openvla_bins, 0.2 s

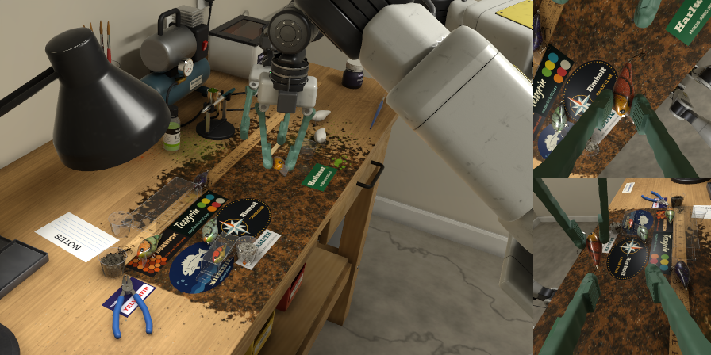R -7 -90 1198, -15 84 -53, -99 -14 6, 58. L 23 -32 1103, -9 86 51, 100 9 2, 23. Camera 671, 9 -84 -54

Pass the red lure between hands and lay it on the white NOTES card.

135 137 117 105 123 127 120 123 128 121 125 135 132 35
